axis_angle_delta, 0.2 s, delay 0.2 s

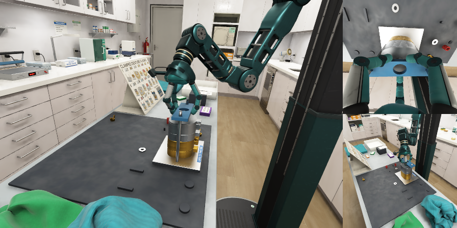R 439 230 1062, -4 2 -100, -55 -84 1, 51, tips 0 -28 149, 22 13 149, -41 24 153. Base. Camera 397 826 1287, 10 -92 -38, -99 -13 5

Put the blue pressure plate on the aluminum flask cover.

position: 0.0 0.0 -0.8; rotation: -0.08 0.73 0.68 0.1; gripper: 3.5; thumb: 0.0 0.3 -0.1; index: -0.6 -0.3 -0.3; middle: 2.9 -1.7 -0.9
base: 0.0 0.0 0.0
